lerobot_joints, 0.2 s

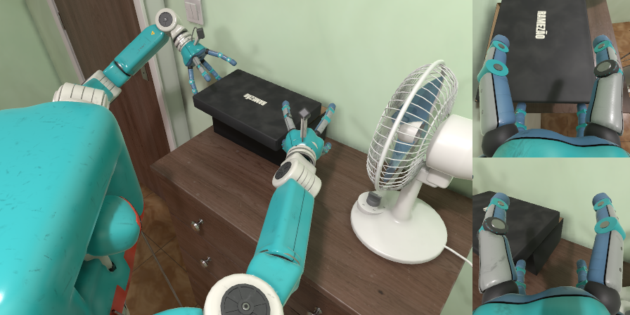R joints 83 0 -73 56 120 -2 92, 510 296 197, 29 95 -10, 68 -28 -68, 126, tips 0 -73 123, 72 0 123, 0 72 123, -73 0 123. L joints -25 62 57 102 -67 92 -97, 288 563 197, 57 -53 -63, -21 -83 51, 126, tips 0 73 123, 73 0 123, 0 -72 124, -73 0 123. Torso joints 528. Camera 345 -348 673, -1 76 -65, 100 -4 -6
{"right_j1.pos": 82.8, "right_j2.pos": -0.4, "right_j3.pos": -72.9, "right_j4.pos": 56.3, "right_j5.pos": 119.7, "right_j6.pos": -2.1, "right_j7.pos": 91.6, "right_grip.pos": 100, "right_thumb_x.pos": 0.0, "right_thumb_y.pos": -72.8, "right_thumb_z.pos": 123.1, "right_index_x.pos": 72.4, "right_index_y.pos": 0.0, "right_index_z.pos": 123.3, "right_middle_x.pos": 0.0, "right_middle_y.pos": 72.4, "right_middle_z.pos": 123.3, "right_ring_x.pos": -72.7, "right_ring_y.pos": 0.0, "right_ring_z.pos": 122.9, "left_j1.pos": -25.1, "left_j2.pos": 62.3, "left_j3.pos": 57.0, "left_j4.pos": 102.1, "left_j5.pos": -66.9, "left_j6.pos": 91.9, "left_j7.pos": -97.3, "left_grip.pos": 100, "left_thumb_x.pos": 0.0, "left_thumb_y.pos": 72.8, "left_thumb_z.pos": 123.2, "left_index_x.pos": 73.2, "left_index_y.pos": 0.0, "left_index_z.pos": 123.1, "left_middle_x.pos": 0.0, "left_middle_y.pos": -72.0, "left_middle_z.pos": 123.5, "left_ring_x.pos": -73.2, "left_ring_y.pos": 0.0, "left_ring_z.pos": 123.0, "t1.pos": 527.7}

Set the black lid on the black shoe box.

{"right_j1.pos": 82.7, "right_j2.pos": -1.1, "right_j3.pos": -73.0, "right_j4.pos": 56.4, "right_j5.pos": 128.7, "right_j6.pos": -1.1, "right_j7.pos": 83.6, "right_grip.pos": 100, "right_thumb_x.pos": 0.0, "right_thumb_y.pos": -72.5, "right_thumb_z.pos": 123.2, "right_index_x.pos": 72.3, "right_index_y.pos": 0.0, "right_index_z.pos": 123.3, "right_middle_x.pos": 0.0, "right_middle_y.pos": 72.3, "right_middle_z.pos": 123.3, "right_ring_x.pos": -77.9, "right_ring_y.pos": 0.0, "right_ring_z.pos": 120.7, "left_j1.pos": -24.9, "left_j2.pos": 61.6, "left_j3.pos": 56.8, "left_j4.pos": 102.8, "left_j5.pos": -66.8, "left_j6.pos": 91.0, "left_j7.pos": -96.8, "left_grip.pos": 92, "left_thumb_x.pos": 0.0, "left_thumb_y.pos": 72.1, "left_thumb_z.pos": 123.0, "left_index_x.pos": 73.1, "left_index_y.pos": 0.0, "left_index_z.pos": 123.2, "left_middle_x.pos": 0.0, "left_middle_y.pos": -66.9, "left_middle_z.pos": 125.0, "left_ring_x.pos": -58.7, "left_ring_y.pos": 0.0, "left_ring_z.pos": 127.4, "t1.pos": 527.6}
